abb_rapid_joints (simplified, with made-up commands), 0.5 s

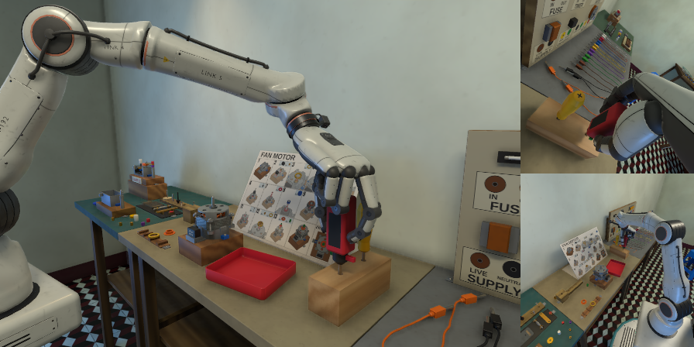R joints 44 26 82 -60 71 58, 464 -550 165, -4 -2 -100, -26 -96 3, 43, tips 20 34 177, 34 98 178, 9 99 178, -15 61 80, -32 60 73. Torso joints 399. Base. Camera -80 -742 366, 81 56 -17, 57 -82 -1
MoveAbsJ [43.8,26.0,81.5,-60.0,70.9,58.2], v10, fine, tool0;
g_MoveTo 43.3;
Set_thumb [20.1,33.6,176.5];
Set_index [33.9,97.6,178.0];
Set_middle [8.8,98.9,178.4];
Set_ring [-14.9,61.4,79.6];
Set_little [-31.7,59.7,72.7];
Set_torso [398.6];
Set_base [0.0,0.0,0.0];

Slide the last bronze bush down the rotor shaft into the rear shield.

MoveAbsJ [43.8,26.0,81.5,-60.0,70.9,58.1], v10, fine, tool0;
g_MoveTo 50.6;
Set_thumb [21.2,30.2,176.5];
Set_index [33.9,102.5,178.1];
Set_middle [8.8,102.0,178.4];
Set_ring [-14.3,57.9,89.0];
Set_little [-30.6,56.3,79.8];
Set_base [-0.1,-0.2,0.0];
